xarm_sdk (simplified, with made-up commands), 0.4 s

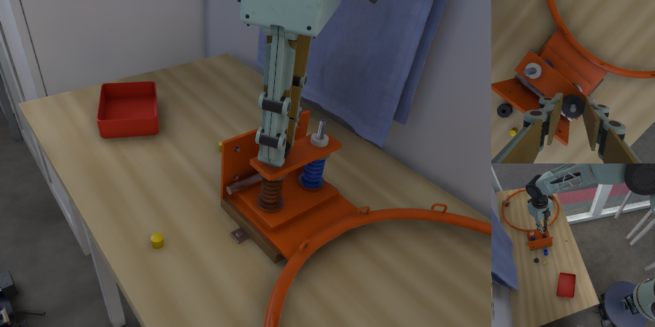R 689 671 162, 0 0 -100, 52 -85 0, 34. Camera 1007 358 465, -61 50 -62, 60 80 5
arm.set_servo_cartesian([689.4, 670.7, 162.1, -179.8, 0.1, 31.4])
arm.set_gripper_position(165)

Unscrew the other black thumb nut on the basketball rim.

arm.set_servo_cartesian([689.3, 670.7, 162.1, -180.1, 0.1, 10.0])
arm.set_gripper_position(230)
